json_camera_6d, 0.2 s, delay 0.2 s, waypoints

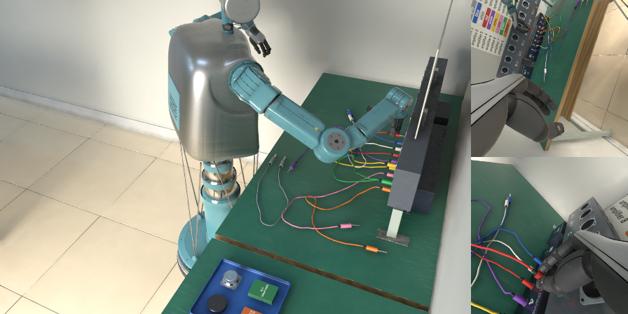R 580 -95 1612, 11 77 63, 48 -59 65, 7, tips 14 31 126, 23 52 126, 5 54 126. L 126 -493 2091, 29 59 76, -67 -44 60, 24, tips 15 -27 124, 21 -66 125, 4 -66 125. Base. Camera 1114, -4 -78 -62
{"right": {"position": [0.580, -0.095, 1.612], "rotation": [-0.868, -0.231, 0.438, 0.483, -0.591, 0.645], "gripper": 0.007, "thumb": [0.014, 0.031, 0.126], "index": [0.023, 0.052, 0.126], "middle": [0.005, 0.054, 0.126]}, "left": {"position": [0.126, -0.493, 2.091], "rotation": [-0.681, 0.683, -0.266, -0.671, -0.436, 0.599], "gripper": 0.024, "thumb": [0.015, -0.027, 0.124], "index": [0.021, -0.066, 0.125], "middle": [0.004, -0.066, 0.125]}, "base": [0.000, 0.000, 0.000]}

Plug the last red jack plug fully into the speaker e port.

{"right": {"position": [0.591, -0.092, 1.609], "rotation": [-0.870, -0.226, 0.439, 0.487, -0.534, 0.691], "gripper": 0.001, "thumb": [0.018, 0.061, 0.115], "index": [0.020, 0.035, 0.118], "middle": [0.005, 0.044, 0.122]}, "left": {"position": [0.126, -0.493, 2.092], "rotation": [-0.676, 0.688, -0.264, -0.674, -0.433, 0.599], "gripper": 0.025, "thumb": [0.015, -0.026, 0.125], "index": [0.021, -0.066, 0.125], "middle": [0.004, -0.066, 0.125]}, "base": [0.000, 0.000, 0.001]}
